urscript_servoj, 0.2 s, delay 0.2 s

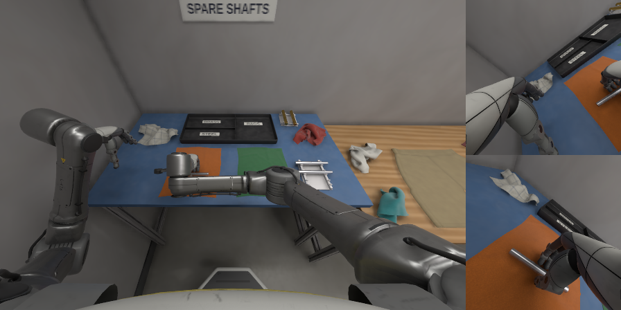R joints 56 0 -77 85 16 -91 91, 561 199 21, 0 0 -100, 100 2 0, 23, tips 15 31 134, 25 70 135, 6 70 135, -11 70 132. L joints 16 36 10 132 37 -108 21, 535 411 192, 0 0 -100, -100 0 0, 104, tips 9 10 133, 25 -112 135, 6 -113 135, -11 -113 131. Torso joints 832. Base. Head 0 48. Camera 134 3 629, 67 0 -75, 0 -100 0
servoj([0.9778, -0.0069, -1.3389, 1.4839, 0.2740, -1.5960, 1.5879]) # right
rq_move(199) # right
set_thumb([0.015, 0.031, 0.134]) # right
set_index([0.025, 0.070, 0.135]) # right
set_middle([0.006, 0.070, 0.135]) # right
set_ring([-0.011, 0.070, 0.132]) # right
servoj([0.2848, 0.6268, 0.1738, 2.2971, 0.6408, -1.8904, 0.3634]) # left
rq_move(0) # left
set_thumb([0.009, 0.010, 0.133]) # left
set_index([0.025, -0.112, 0.135]) # left
set_middle([0.006, -0.113, 0.135]) # left
set_ring([-0.011, -0.113, 0.131]) # left
set_torso([0.832])
set_base([0.000, 0.000, 0.0000])
set_head([0.0007, 0.8382])

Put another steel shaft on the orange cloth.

servoj([1.0027, -0.0034, -1.2948, 1.5338, 0.2948, -1.6572, 1.5659]) # right
set_ring([-0.012, 0.070, 0.132]) # right
set_base([0.000, 0.000, 0.0003])
